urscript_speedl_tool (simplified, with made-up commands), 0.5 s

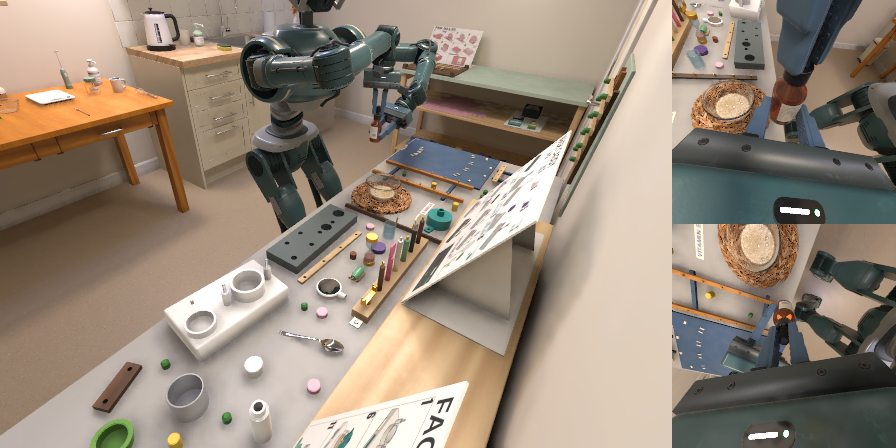R 151 355 1119, 0 100 0, -100 0 6, 14. L 156 434 1123, -66 48 -58, -65 2 76, 35. Base. Camera 605, 2 59 81, 100 -4 0

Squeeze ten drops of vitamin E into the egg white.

right: speedl(in_tool([0.000, 0.001, 0.000, 0.00, 0.00, 0.00]), a=5)
right: rq_move(237)
left: speedl(in_tool([0.000, 0.000, 0.000, 0.00, 0.00, 0.00]), a=5)
left: rq_move(254)
set_base([0.000, 0.000, 0.000])
